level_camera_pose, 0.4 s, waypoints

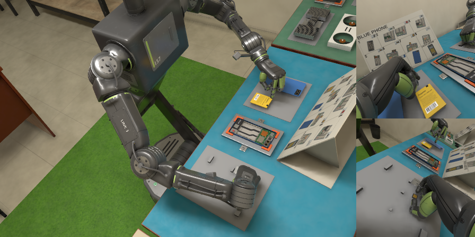R 20 1011 495, -22 97 12, 47 0 89, 9, tips 18 30 106, 18 64 108, 7 44 74, -10 40 66, -22 39 59. L 195 948 825, 0 87 -49, -64 37 67, 0, tips 21 -44 80, 18 -48 125, 6 -44 74, -10 -40 66, -22 -39 59. Base. Camera 1010, -14 77 62, 98 18 0
R505753374478597512547500589009t500500500i500500500m500500500r500500500l500500500 L549737456500587451436537567000t500500500i500500500m500500500r500500500l500500500 B500500500

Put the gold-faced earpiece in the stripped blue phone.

R505753373478597512547500589008t500503500i500498500 L548737456500587451436537567000l500500501
